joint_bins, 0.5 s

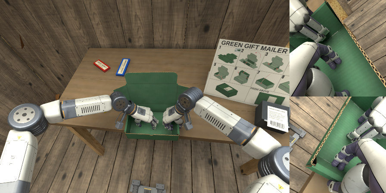R joints 89 51 -91 98 104 -74 -43, 514 -212 841, -1 -29 -96, 3 96 -29, 25, tips 15 26 124, 23 66 125, 7 66 124, -10 42 59, -22 41 53. L joints 97 17 -110 84 124 -42 -41, 526 -68 817, 0 -1 -100, 3 100 -1, 52, tips 14 -13 123, 23 -82 125, 6 -79 124, -10 -41 61, -22 -41 55. Torso joints 564. Base. Camera 181 -159 1533, 59 13 -80, 8 -99 -10

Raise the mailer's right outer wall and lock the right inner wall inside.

128 128 129 124 129 126 125 16 129 141 124 127 122 127 127 120 125 128 128 128 128 128 129 128 128 128 128 128 128 128 98 128 128 128 128 128 128 128 128 128 128 128 128 128 128 128 128 128 128 128
